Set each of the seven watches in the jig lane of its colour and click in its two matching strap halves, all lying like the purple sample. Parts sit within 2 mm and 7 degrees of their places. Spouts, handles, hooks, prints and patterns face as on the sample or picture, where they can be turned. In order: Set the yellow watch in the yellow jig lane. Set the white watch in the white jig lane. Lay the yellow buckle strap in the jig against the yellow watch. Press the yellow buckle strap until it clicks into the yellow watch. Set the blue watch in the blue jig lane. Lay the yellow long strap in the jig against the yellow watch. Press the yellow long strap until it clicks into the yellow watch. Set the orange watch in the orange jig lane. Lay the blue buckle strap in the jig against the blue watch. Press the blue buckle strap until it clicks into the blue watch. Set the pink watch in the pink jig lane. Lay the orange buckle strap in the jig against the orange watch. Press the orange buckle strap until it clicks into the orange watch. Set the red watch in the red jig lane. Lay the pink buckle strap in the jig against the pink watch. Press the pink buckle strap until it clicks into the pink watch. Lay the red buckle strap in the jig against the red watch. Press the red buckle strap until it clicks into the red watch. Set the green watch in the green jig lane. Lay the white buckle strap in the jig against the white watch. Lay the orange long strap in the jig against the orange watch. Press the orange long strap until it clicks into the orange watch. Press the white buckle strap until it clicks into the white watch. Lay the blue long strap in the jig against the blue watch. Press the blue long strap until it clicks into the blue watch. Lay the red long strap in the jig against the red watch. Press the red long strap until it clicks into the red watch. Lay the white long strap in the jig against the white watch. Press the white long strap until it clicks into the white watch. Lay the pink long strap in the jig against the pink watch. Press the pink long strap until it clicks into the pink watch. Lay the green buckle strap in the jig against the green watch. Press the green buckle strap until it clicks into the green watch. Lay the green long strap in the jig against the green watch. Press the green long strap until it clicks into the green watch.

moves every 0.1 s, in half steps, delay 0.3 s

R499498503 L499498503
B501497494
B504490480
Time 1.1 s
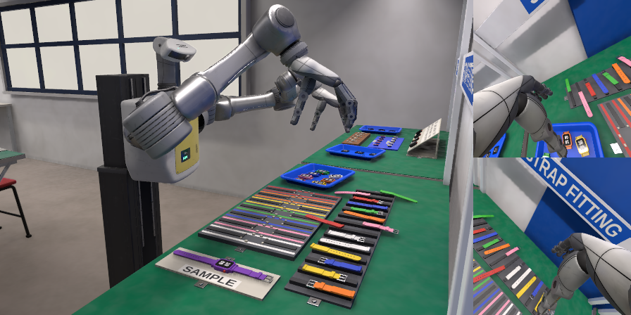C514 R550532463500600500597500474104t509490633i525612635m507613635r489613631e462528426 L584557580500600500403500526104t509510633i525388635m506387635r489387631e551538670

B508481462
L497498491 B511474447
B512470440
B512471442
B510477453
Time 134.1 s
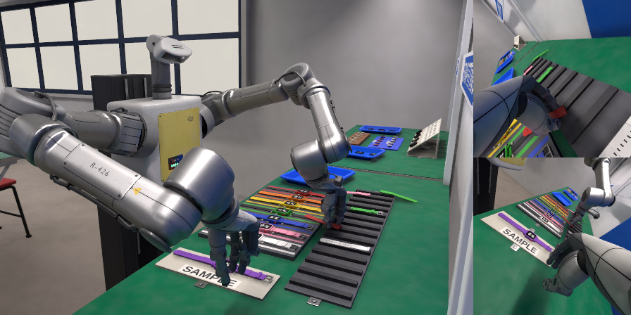C514 R498591399500600500548500588029t515528634i526573635m507573636r489544571e412524406 L567608490500600500430500429017t516467634i526435636m507433635r489456571e550516546

Lt501489497i499506498r500500497
Lt501489497r500500497
Lt501489497r500500497
Lt501489497r500499497
Lt501489497r500499497
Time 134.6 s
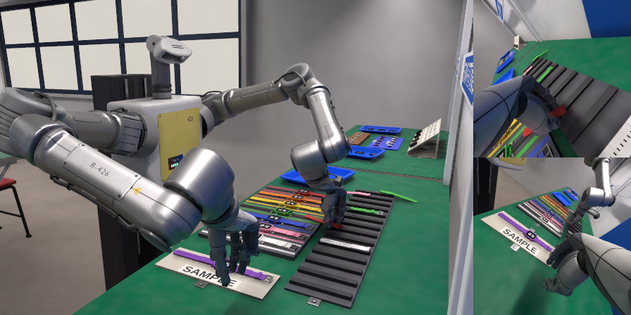C514 R498591399500600500548500588029t515528634i526573635m507573636r489544571e412524406 L567608490500600500430500429015t516465634i526434635m507433635r489456566e550516546

Lt501489497
Lt501489497r500499498
Lt501489497
L499496504t501489497r499499499
L499484504t500489497r499499499
R501498504498498501500 L498468507t500489497
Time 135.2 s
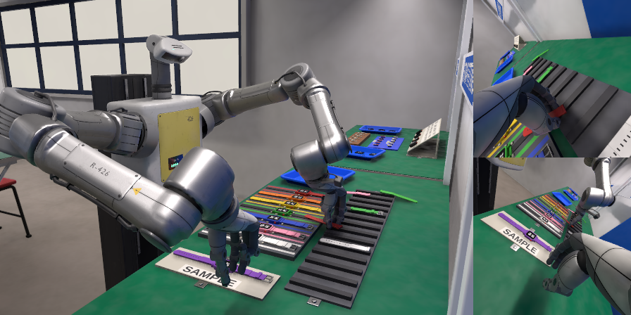C514 R498591399500600500548500588029t515528634i526573635m507573636r489544571e412524406 L567608490500600500430500429015t516465634i526434635m507433635r489455561e550516546

R507498508498490501500 L493452519t500489497
R517496516500480500500 L486444538501496502500t500489497
R534496530500460500500 L482452564501492504500t500489497e509454545
R550498541500442500500 L475468589503490503500t500489497
R567498555500422500500e631510507 L470486609503488503500t500489497
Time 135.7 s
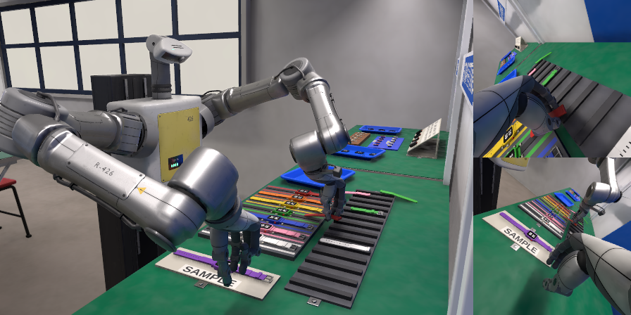C514 R499591399500600500544500590029t515528634i526573635m507573636r489544571e413524406 L566601492500600500430500429015t516465634i526434635m507433635r488454560e550512549

R577498562498410501500 L465496621504488505500t500489497
R583496567498402501500 L463498628504486505500t500489497
R583498567498400501500 L461498629506486505500t500489497
R583498567498400501500 L461500629506486505500t500489497
R583498567498400501500 L461500627506486507500t500489497e513484579
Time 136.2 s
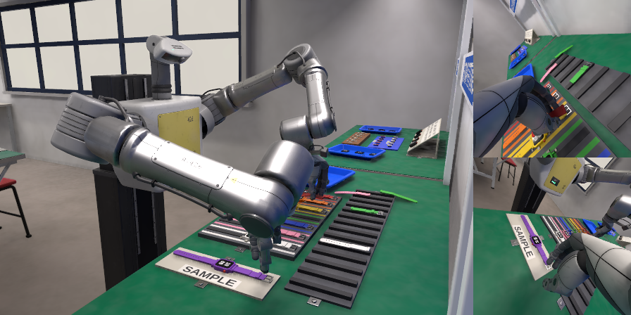C514 R515591411501600500483500599029t515528634i526573635m507573636r489544571e438526407 L559596517498600501437499423015t516465634i526434635m507433635r488454560e554501565

R583498567498400501500e641496587 L462502624504486507500t500489497
R583498569498400501500e632474605 L464506615504486505500t500489497
R583496567498402501500e617468613 L471522597504488505500t500489497
R583494567498400499500 L478536573504492505500t500489497m499505498
R582496563498400499500 L487540546t500489497
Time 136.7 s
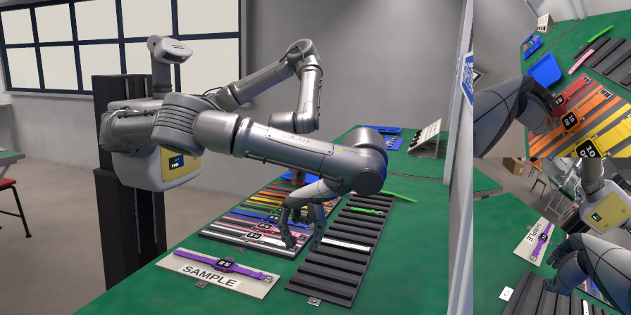C514 R536591428500600501413500548029t515528634i526573635m507573636r489544571e475527422 L549596549494600503446499416015t516465634i526434635m507433635r488454560e558495587

R582500563498400499500 L492534521502498501500t500489497
R580508564498400499500 L494520508502498499500t500489497
R579518562499402496500 Lt500489497
R571536556499412496500 Lt500489497
R557552545499426498500 Lt500489497
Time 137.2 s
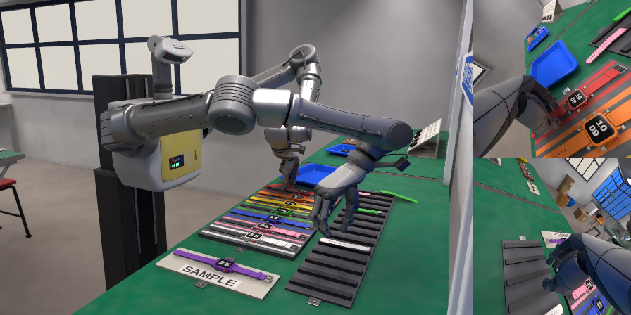C514 R558591444499600501407500463029t515528634i526573635m507573636r489544571e499521448 L546604562491600504451499413015t516465634i526434635m506433635r488454560e561499596

R541554532499448498500 Lt500489497
R524542518499468496500 Lt500489497
R511524507499484496500 Lt500489497
Lt500489497
Lt500489497
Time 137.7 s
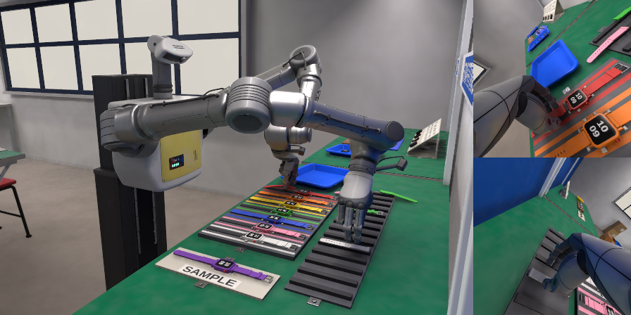C514 R573602456499600500448500415029t515528634i526573635m507573636r489544571e507523462 L546605563492600504451500413015t516465634i526434635m506433635r488454560e562500595

Lt499489497
Lt499489497
Lt499489497
R495498497 L498498499t499489497
Lt499489497
Lt499489497
Lt499489497
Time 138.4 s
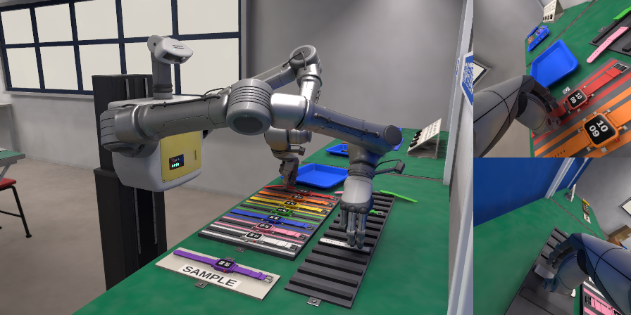C514 R574604457500600500452500412029t515528634i526573635m507573636r489544571e507524462 L545605563492600505451500413015t516465634i526434635m506433635r488454560e562500595

Lt499489497
Lt499489497
L502498499502500499500t499489497
L506498500504498499500t499490497
L511500501506496498500t499490497
L511500503506496498500t499489497
L509500502504496499500t499489497i499505499
L502502501t499489497
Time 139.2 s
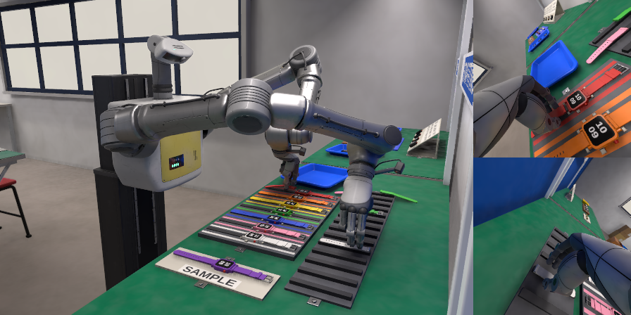C514 R574604457500600500452500413029t515528634i526573635m507573636r489544571e507524462 L546605562492600506452501412015t516465634i526434635m506433635r488454560e562500595

L498506501t498490497
L498506501t498490497i499506498
L498506499t498490497
L497504497t498490497
Lt498489497
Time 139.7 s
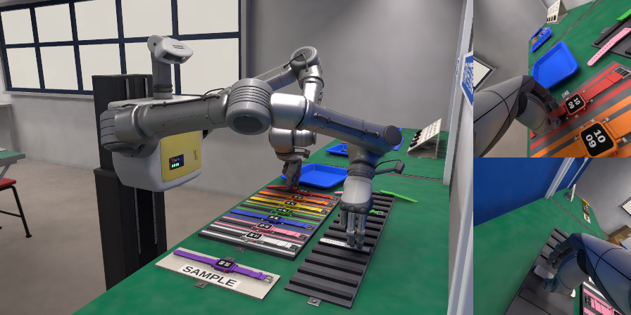C514 R574604457500600500452500413029t515528634i526573635m507573636r489544571e507524462 L548606563492599508454504411015t516465634i526434636m506433635r488454560e562501594

Lt498489497
L498500501t499495499i500503499m500503499
Lt500501500i500501500m500501500
L498500501i500499500m500499500
L498500501m500499500
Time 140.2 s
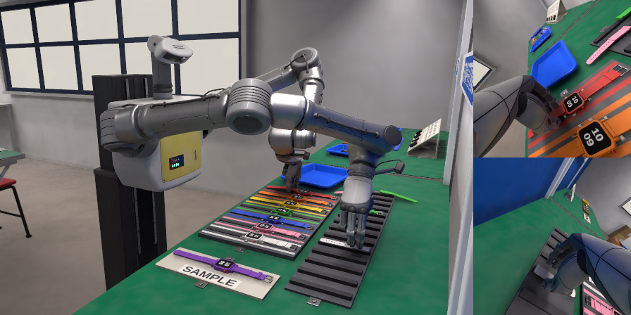C514 R574604457500600500452500413029t515528634i526573635m507573636r489544571e507524462 L548607563492599508454504411015t516465634i526434636m506433635r488454560e563502593

L498494501t500500499i500499500m500498500
L498482501t500501500i500498500
L503474503503500495500t499505500i500495500m500495500r500500501
L511474507506502486500i500494500r500502505
R496502499 L518482511509502481500i500496500m500497500r501503507
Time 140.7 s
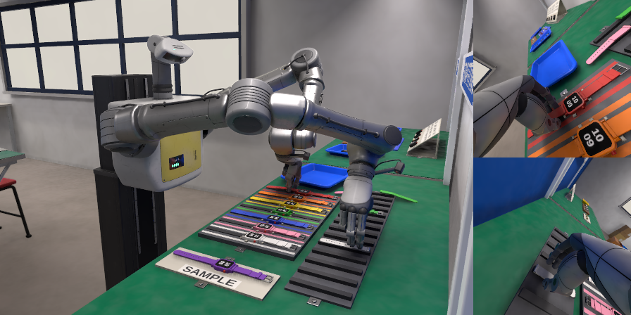C514 R574604457500600500452500413029t515528634i526573635m507573636r489544571e507524462 L548607563492599508454504411019t516467634i526433636m506431635r488454560e563502594

R496508499 L520496513511502480500t500501500r501503507
R496514499 L517506507507500483500r501501506
R498518501 L513510500r500500504e499504475
R498516501t501504500i500497500m499496500 L508514498e501508481
R496510501t501507500i500493500m499494500 L504518499501500498500r500500501e506516486
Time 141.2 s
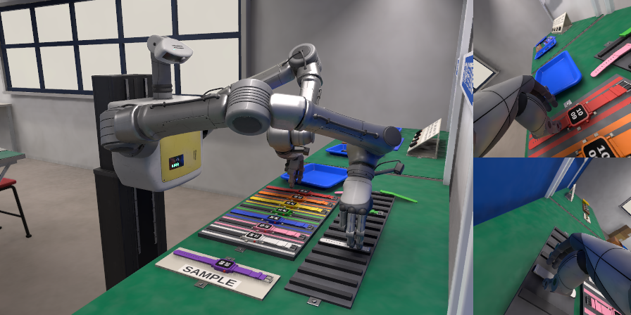C514 R574605457500600500452500413029t515528634i526573635m507573636r489544571e507524462 L553603565504599514454514412029t515472634i526427636m506427635r489457567e561499592

R496504501t501505500i500495500 L502524499r500500501
Rt501504500i500495500m500494500 L504532499
Rt500500499i500499500m500499500 L506536500
Rt500505498i499498499m500498498 Lt499505502
Rt501510498i499496499m500497498r500500497 L511524507t499507503
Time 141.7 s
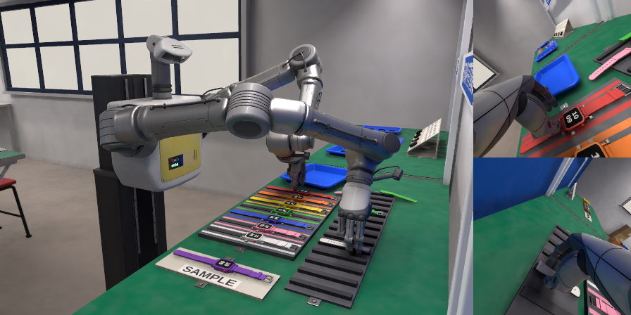C514 R573608457500600500452500413019t516533634i526568636m506568636r489544571e508526462 L554605565508599515455517413027t515470633i526427636m506427635r489457571e561500588

Rt501512497i499495498m500495498 L509510508t498509504
R502492501t501510497r500500497 L507496508t498510504
R501476502t501510497i499494498r500500497 L502488506
R487458504t500510498m500494498r500500497 L504482501t499507502
R469440509t500510498r500500497e484448490 L510478497500500500500
